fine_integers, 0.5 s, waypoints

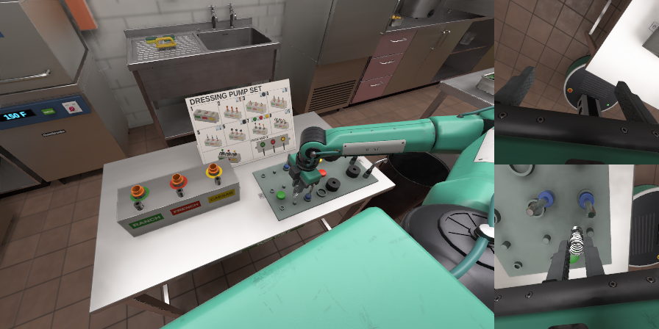R 402 -381 75, 1 1 -100, -100 8 -1, 19. L 449 391 276, 0 0 -100, 26 -97 0, 110. Base. Head -27 48. Camera 124 -36 651, 59 -30 -75, -46 -89 0
40188,-38126,7522,-21236,22985,29,1936,44902,39133,27602,-31141,-4097,64,11000,0,0,0,-4741,8430

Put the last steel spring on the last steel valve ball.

49122,-25196,17219,-21249,22997,-86,1665,44914,39164,27584,-31146,-4097,58,11000,2,17,3,-4723,8430
